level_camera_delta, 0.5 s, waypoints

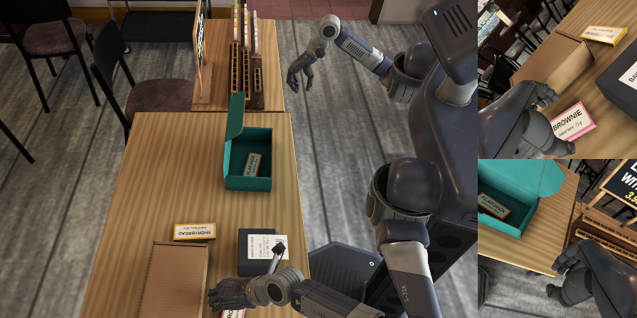R 233 868 1080, 22 96 -18, -95 26 18, 24, tips 15 27 124, 21 66 125, 4 66 126, -13 67 122, -28 69 109. L -7 980 348, 0 100 0, 97 0 -25, 78, tips 15 0 125, 21 -93 126, 4 -93 125, -13 -94 121, -27 -91 108. Base. Camera 1843, 0 76 65, 100 0 0

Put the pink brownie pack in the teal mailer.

R500500500500500500501t500500500i500500500m500500500r500500500l500500500 L499546498501501500499t500500500i500500500m500500500r500500500l499497498 B500500500
